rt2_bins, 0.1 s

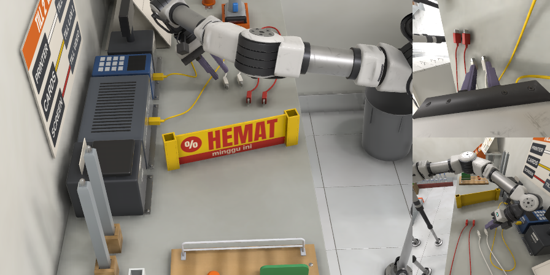R 710 -182 49, -58 11 -81, 80 29 -53, 22. Base. Camera 522 1118 1049, 13 -72 -69, -99 -13 -5

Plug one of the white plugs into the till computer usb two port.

0 129 127 126 128 128 128 212 128 128 128
